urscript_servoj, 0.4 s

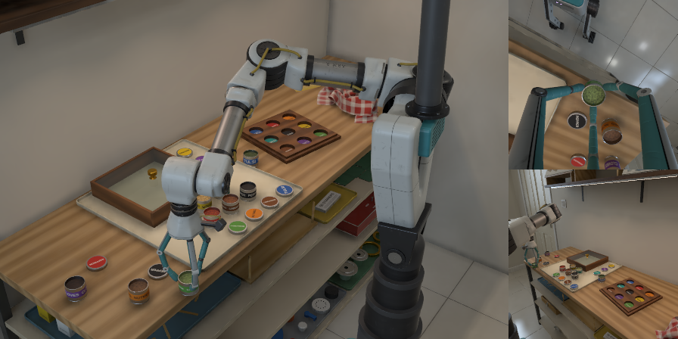R joints 104 -16 -111 90 100 -67 23, 435 275 36, 0 0 -100, 20 98 0, 44, tips 0 -27 199, 24 14 199, -26 15 200. Torso joints 304. Base. Camera -213 1184 1047, 39 -75 -54, -89 -46 0
servoj([1.8094, -0.2752, -1.9315, 1.5647, 1.7395, -1.1719, 0.4040])
rq_move(191)
set_thumb([0.000, -0.027, 0.199])
set_index([0.024, 0.014, 0.199])
set_middle([-0.026, 0.015, 0.200])
set_torso([0.304])
set_base([0.000, 0.000, 0.0000])

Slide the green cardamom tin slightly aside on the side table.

servoj([1.7997, -0.2629, -1.9250, 1.5164, 1.7484, -1.1902, 0.3454])
rq_move(215)
set_thumb([0.000, -0.012, 0.195])
set_index([0.008, 0.004, 0.194])
set_middle([-0.007, 0.004, 0.193])
